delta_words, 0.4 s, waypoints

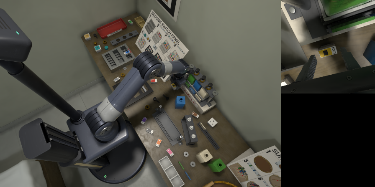R 209 1063 549, -1 100 0, 49 1 -87, 57. Base. Camera 1122, -2 91 41, 100 3 0

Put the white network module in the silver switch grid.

R down 22 ccw 1 close 40 B500500500
